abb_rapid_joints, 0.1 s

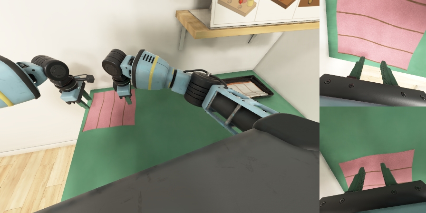R joints 101 2 -70 67 62 -98 159, 584 8 61, 7 -1 -100, -98 18 -7, 42. L joints 125 31 -108 76 96 -72 -56, 622 213 62, 7 -2 -100, -98 18 -8, 42. Torso joints 372. Base. Head -19 54. Camera 196 -23 484, 55 -19 -81, -32 -95 0
T_ROB_R: MoveAbsJ [101.3,2.4,-69.8,67.2,61.6,-98.4,159.1], vmax, fine, tool0;
T_ROB_R: g_MoveTo 41.6;
T_ROB_L: MoveAbsJ [124.5,31.5,-107.9,76.5,95.7,-72.2,-56.4], vmax, fine, tool0;
T_ROB_L: g_MoveTo 41.9;
Set_torso [372.0];
Set_base [0.0,0.0,0.0];
Set_head [-18.9,54.3];

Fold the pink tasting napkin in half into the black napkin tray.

T_ROB_R: MoveAbsJ [101.0,2.2,-69.7,66.4,61.6,-98.1,158.6], vmax, fine, tool0;
T_ROB_L: MoveAbsJ [123.9,31.1,-107.9,75.6,95.8,-72.3,-56.8], vmax, fine, tool0;
